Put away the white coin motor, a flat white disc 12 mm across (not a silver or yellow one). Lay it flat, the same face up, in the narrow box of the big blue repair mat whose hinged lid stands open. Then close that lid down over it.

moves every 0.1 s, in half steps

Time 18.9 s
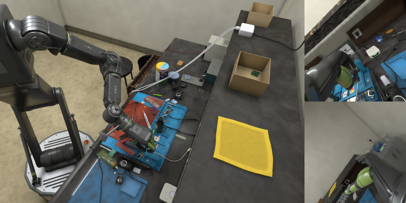C548 R366583268597500525525501403096t515488623i521606624m504606625r487607622l472604602e276639317 L505681343534592480416539538000t518464606i518442608m507456574r491460566l479461559e455638439

hold
hold
Lt502499501i500497502
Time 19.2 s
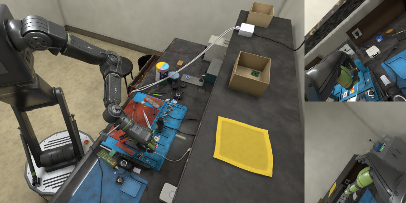C548 R366583268597500525525501403096t515488623i521606624m504606625r487607622l472604602e276639317 L505681343534592480416539538000t518464606i518442608m507456574r491460566l479461559e455637439

Lt521489502i497479510m499499513r499499503l500500501
Lt539474496i497450509m497477542r498494531l500502511
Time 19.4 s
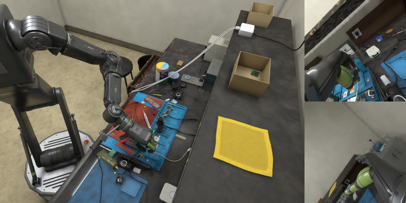C548 R366583268597500525525501403096t515488623i521606624m504606625r487607622l472604602e276639317 L505681343534592480416539538000t519464607i518440609m507456574r490460566l479461559e455637439

Lt543458483i505432497m495427547r494455554l493482538
Lt526450471i509438481m499397516r492411538l483441540
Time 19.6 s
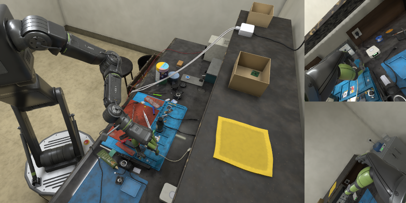C548 R366583268597500525525501403096t515488623i521606624m504606625r487607622l472604602e276639317 L505681343534592480416539538012t555442605i516395619m504435617r489454598l479462574e455637439

Lt502454469i509468484m501416490r490406505l480418514
Lt490469478i506489491r499436479l486437493
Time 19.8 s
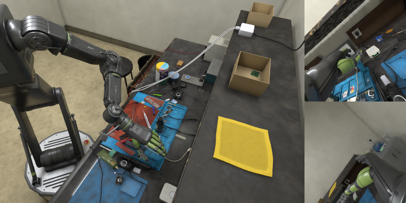C548 R366583268597500525525501403096t515488623i521606624m504606625r487607622l472604602e276639317 L505681343534592480416539538033t567410583i524363603m504361614r482382617l463410605e455637439

Lt494487488i502498498m501487489r502484490l495476489
Lt498505504i496516514m499514509r503504503l498495495
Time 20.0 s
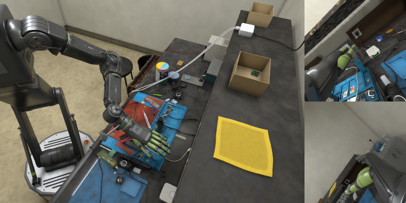C548 R366583268597500525525501403096t515488623i521606624m504606625r487607622l472604602e276639317 L505681343534592480416539538025t558396573i526362602m504351606r482360603l459383592e455637439

Lt496522514i491551526m499565518r503542518l501516509
Lt485536515i492579523m501599490r505583499l511555508
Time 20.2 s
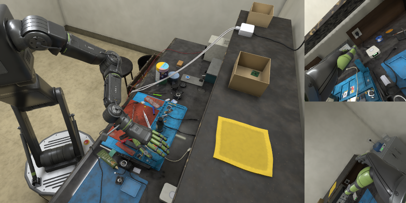C548 R366583268597500525525501403096t515488623i521606624m504606625r487607622l472604602e276639317 L505681343534592480416539538014t558404580i521378616m504372620r484373612l459386593e455637439

Lt471544505i497574508m502585461r506587464l517573485
Lt471538495i500544498m504543455r505555447l515558459
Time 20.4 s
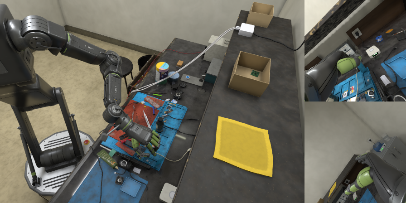C548 R366583268597500525525501403096t515488623i521606624m504606625r487607622l472604602e276639317 L505681343534592480416539538000t544429588i516433629m504446603r488443607l467437601e455637439

Lt478526493m502510476r502517461l511525461
Lt489511497i500503499m500502493l504504482
